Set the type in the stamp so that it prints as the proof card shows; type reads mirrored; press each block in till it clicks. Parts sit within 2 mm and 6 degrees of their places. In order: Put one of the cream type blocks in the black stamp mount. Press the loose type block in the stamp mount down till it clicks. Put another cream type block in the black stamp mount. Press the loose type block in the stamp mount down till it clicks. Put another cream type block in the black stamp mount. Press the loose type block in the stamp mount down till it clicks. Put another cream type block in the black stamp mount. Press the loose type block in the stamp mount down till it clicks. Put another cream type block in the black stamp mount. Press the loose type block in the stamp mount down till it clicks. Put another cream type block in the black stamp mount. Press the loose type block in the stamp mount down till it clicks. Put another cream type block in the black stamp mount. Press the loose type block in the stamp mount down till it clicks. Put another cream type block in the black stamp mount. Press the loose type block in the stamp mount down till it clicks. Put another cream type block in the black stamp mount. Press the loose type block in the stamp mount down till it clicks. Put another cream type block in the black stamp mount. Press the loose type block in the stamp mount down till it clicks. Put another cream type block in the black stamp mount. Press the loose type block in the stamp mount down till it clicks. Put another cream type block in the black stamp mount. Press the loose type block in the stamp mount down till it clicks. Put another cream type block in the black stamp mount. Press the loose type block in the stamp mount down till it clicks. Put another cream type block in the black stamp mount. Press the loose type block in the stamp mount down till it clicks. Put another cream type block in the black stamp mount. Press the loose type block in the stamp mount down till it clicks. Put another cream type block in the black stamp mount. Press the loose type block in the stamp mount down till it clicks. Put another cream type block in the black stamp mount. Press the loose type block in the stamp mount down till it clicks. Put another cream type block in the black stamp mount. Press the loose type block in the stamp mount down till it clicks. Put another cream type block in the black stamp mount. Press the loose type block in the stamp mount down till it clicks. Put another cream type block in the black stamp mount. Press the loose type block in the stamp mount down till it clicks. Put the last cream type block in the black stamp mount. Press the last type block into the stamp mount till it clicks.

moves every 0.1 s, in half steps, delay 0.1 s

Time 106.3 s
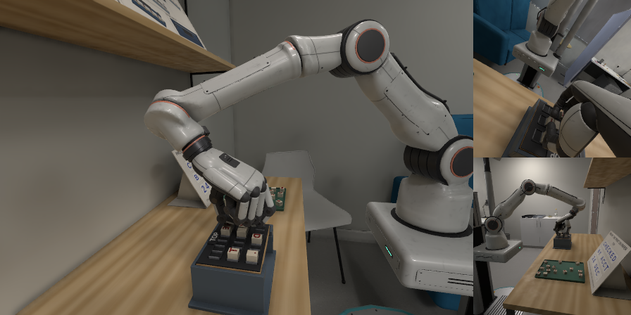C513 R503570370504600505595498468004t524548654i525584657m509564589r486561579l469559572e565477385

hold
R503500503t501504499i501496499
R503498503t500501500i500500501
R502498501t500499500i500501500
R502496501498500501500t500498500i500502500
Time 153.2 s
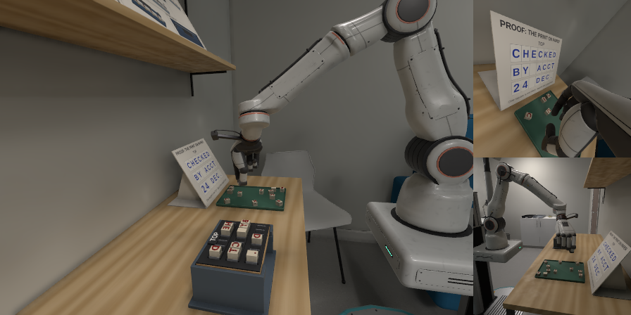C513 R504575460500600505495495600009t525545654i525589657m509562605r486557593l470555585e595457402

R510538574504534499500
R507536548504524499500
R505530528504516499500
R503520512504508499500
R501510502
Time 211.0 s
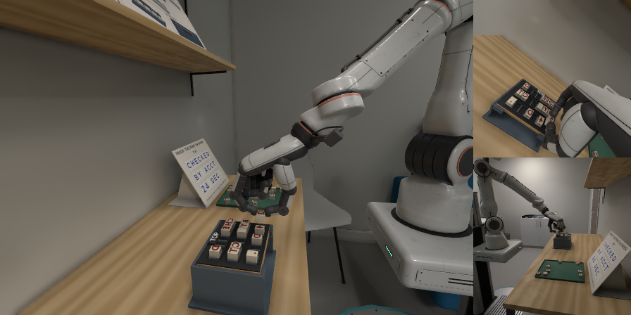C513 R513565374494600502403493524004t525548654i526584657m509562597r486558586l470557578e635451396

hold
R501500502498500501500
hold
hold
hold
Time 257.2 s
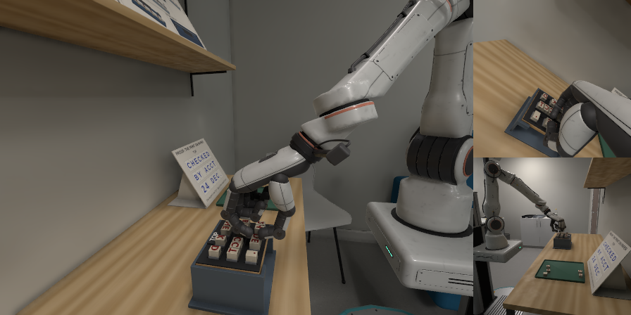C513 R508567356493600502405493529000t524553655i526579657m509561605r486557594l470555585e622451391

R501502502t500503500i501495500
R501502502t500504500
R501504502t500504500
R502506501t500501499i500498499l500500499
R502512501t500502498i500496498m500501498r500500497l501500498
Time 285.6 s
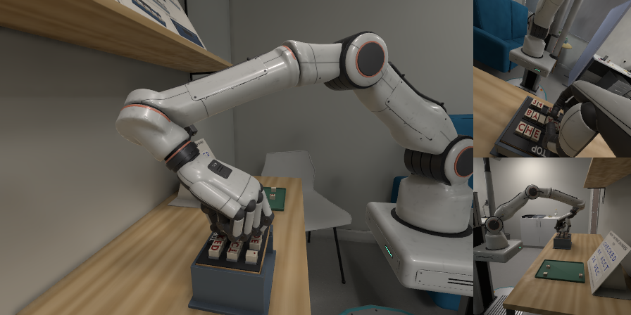C513 R500569360507598517595498469004t525549655i526583657m509564589r486561580l469560573e560484377

hold
R502502501
hold
R502506499
R504506499
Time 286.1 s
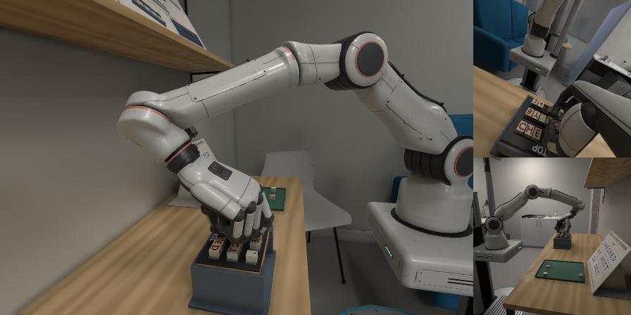C513 R500569360507598517595498470004t525548655i526583657m509564589r486561580l469560573e560485377

R504506501
hold
R502506501
hold
hold
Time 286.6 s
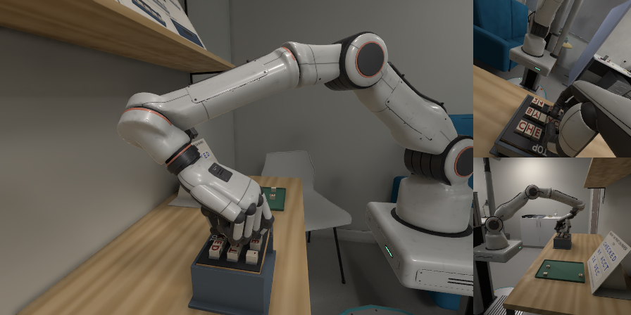C513 R500570360507598517595498469004t525548655i526583657m509564589r486561580l469560573e560485377

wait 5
R502502501
R502498501
R502494501t501509495i500493497r499500499l501500499
R504490501
R504484501
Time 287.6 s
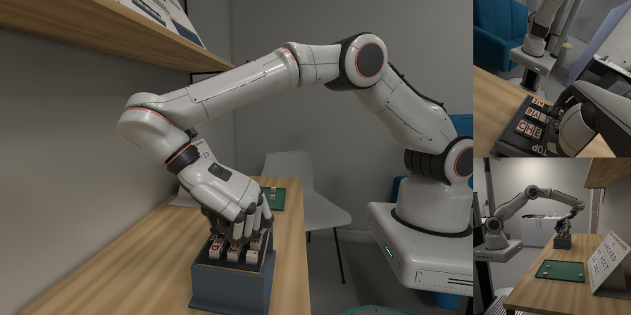C513 R500569360507598517595498470004t525548655i526583657m509564589r486561580l469560572e560484377

R502480501
R501482502
R502486501
R502492501
hold
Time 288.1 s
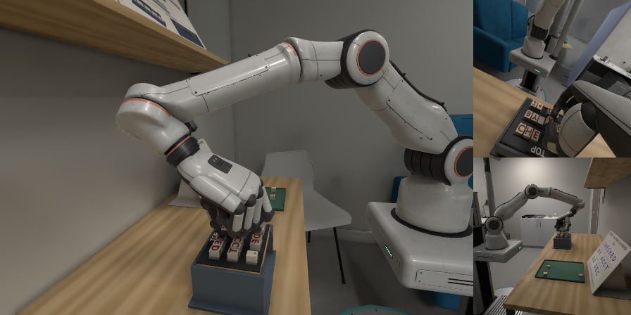C513 R500565359507598517595498470004t525548654i525583657m509564589r485561579l469560572e561483377

hold
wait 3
R503498503
hold
hold
hold
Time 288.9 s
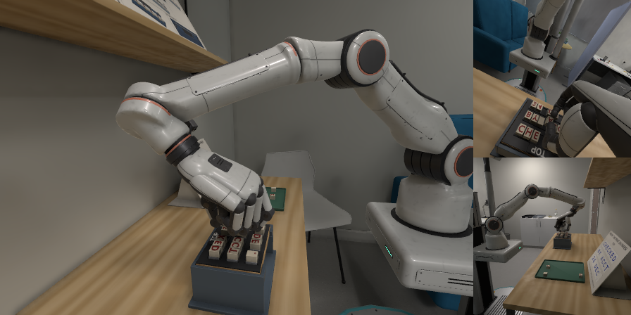C513 R500565360507598517595498470004t525548654i525583657m509564589r485561579l469560572e561483377

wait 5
R503502503497494495500
R503508503494490491500
R502512501497492495500
R502510501
R502508499
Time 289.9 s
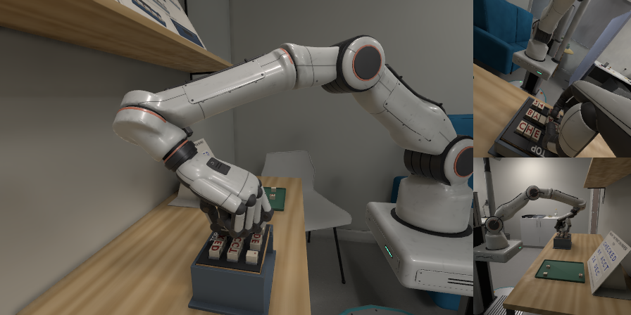C513 R501568360510598515597494475004t525548654i525583657m509564589r485561579l469560572e559486377

R502506501
R502504501
hold
hold
R502500499
R502502499
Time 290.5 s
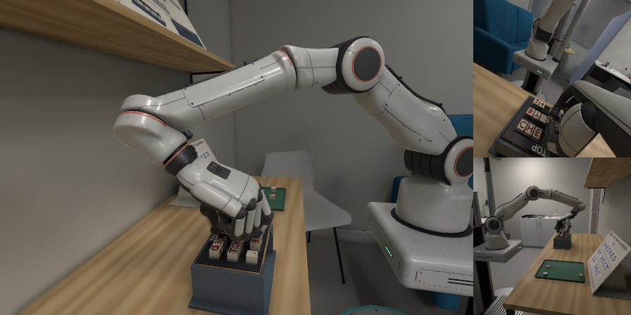C513 R501569360510598515597494475004t525548654i525583657m509564589r485561579l469560572e559486376

R502504499
R502506501
R504506501
R504504501
hold
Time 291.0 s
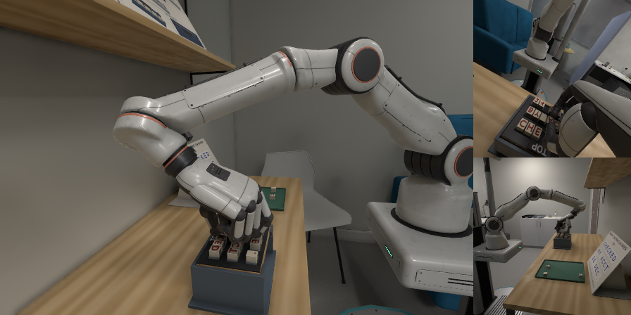C513 R500570360510598515597494475005t525548654i525583657m509564589r485561579l469560572e558487376

hold
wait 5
R502502501t500505498i501496498
R502498501t500501500i500499500l500500501
Rt500499500i500501500l500500501
R503494503496500501500t500498500i500502500l501500500
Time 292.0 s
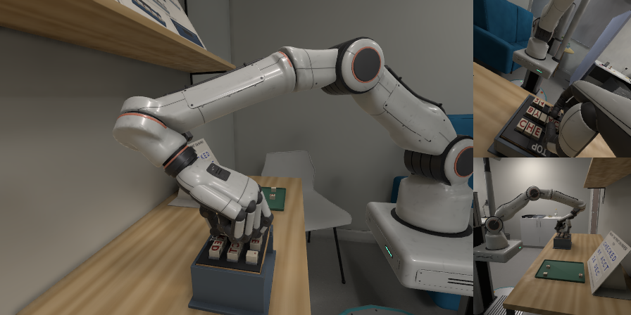C513 R500570360510598515597494475005t525548654i525583657m509564589r485561579l468560572e558487376

R504488507481502505500l501500499
R504482514469502508500t499503501i500496500m500498516r501496514l502496512
R503484512475502507500t499506501i500494500
R503492503i501494499
Rt500504500i501494500
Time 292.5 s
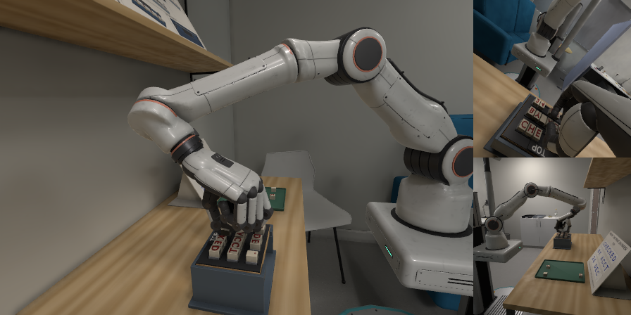C513 R501567360506600498596494475000t524551655i526580657m509562604r486557592l470556584e562481382

Rt500504500i501494500
R503502503
Rt500504499
R502504501t500505499
R502506501t500500499i500499499
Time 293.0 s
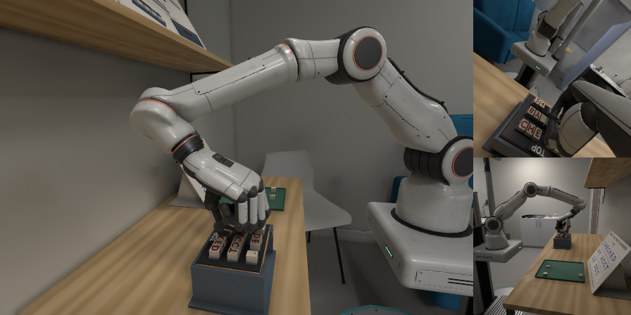C513 R501568360506600498596494475000t524556655i527575657m509562605r486557593l470556584e562481382

R502512501t500501499i500497498m500500498r500500498l500500498
R502516501t501502499m500500496r500500496l500500496
R502520501t501505498i501495498m500500495r500500496
R502524501t501507498i501493498m500500495r500500496l501501496
Rt501507498i501493498m500500496r500500496l501501496
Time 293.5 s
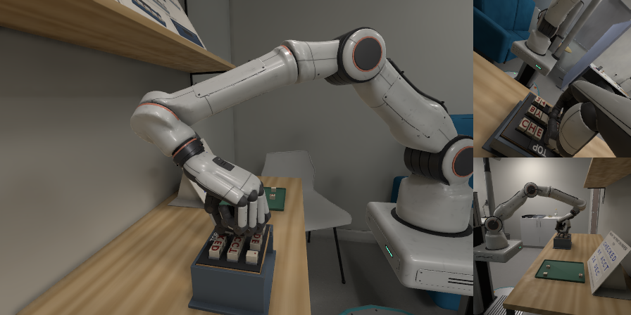C513 R501569360506600499596494474000t524557653i527573655m509562600r486557589l470556581e562481381

Rm500500496r500501496
R502522501m500500496r499501496l500501497
Rm500500496r499501496l500501497
R502520501m500500496r500501496l500501497
R502510501m500500496l500501497
